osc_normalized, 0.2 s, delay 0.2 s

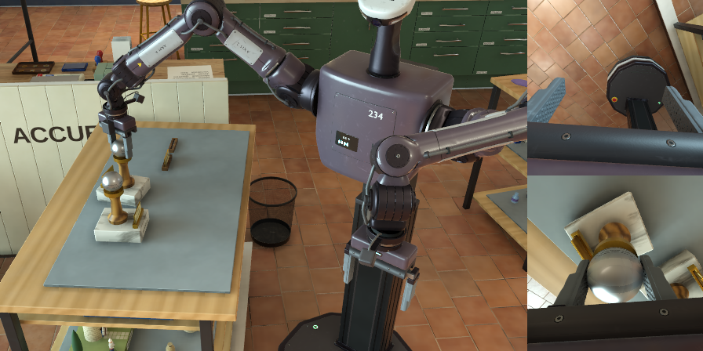R 316 -689 170, 0 0 -100, -1 100 0, 54. L 480 229 270, 0 0 -100, 0 -100 0, 110. Base. Camera 1243 510 1031, -68 -49 -54, -59 80 2

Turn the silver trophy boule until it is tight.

[0.000, 0.000, 0.000, -0.002, 0.000, -0.691, 0.20, -0.002, -0.001, 0.001, 0.000, 0.000, 0.000, -1.00, 0.000, 0.000, 0.000]
